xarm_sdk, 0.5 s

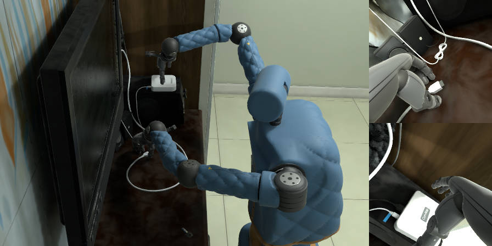R 537 -521 1018, 7 -4 -100, 7 -100 5, 96, tips 17 -24 116, 30 118 117, 6 119 118, -19 119 114. L 591 -230 797, -4 -6 -100, -70 72 -2, 38, tips 17 -19 124, 26 -74 125, 6 -74 124, -13 -40 67. Camera 456 1276 1988, -1 -82 -57, -100 -1 3
right.set_servo_cartesian([537.2, -521.0, 1017.8, 177.3, -4.0, 4.2])
right.set_gripper_position(850)
right.move_thumb(16.7, -23.6, 116.3)
right.move_index(30.4, 117.7, 116.7)
right.move_middle(5.6, 118.6, 117.7)
right.move_ring(-19.2, 118.5, 113.7)
left.set_servo_cartesian([591.4, -229.9, 796.6, -179.1, -4.1, -136.0])
left.set_gripper_position(340)
left.move_thumb(17.2, -19.3, 123.8)
left.move_index(26.0, -74.1, 124.8)
left.move_middle(5.6, -74.3, 124.3)
left.move_ring(-13.1, -40.4, 66.8)

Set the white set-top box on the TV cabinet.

right.set_servo_cartesian([537.5, -521.3, 1011.0, 177.3, -4.0, 4.2])
right.move_thumb(16.7, -24.8, 115.7)
right.move_index(30.8, 117.6, 116.8)
right.move_middle(5.6, 118.4, 118.3)
right.move_ring(-18.8, 118.5, 113.8)
left.set_servo_cartesian([591.8, -229.8, 793.9, -179.2, -4.1, -136.0])
left.set_gripper_position(251)
left.move_thumb(16.9, -25.9, 123.8)
left.move_index(26.0, -69.1, 124.8)
left.move_middle(5.6, -70.3, 124.3)
left.move_ring(-13.1, -40.4, 66.1)
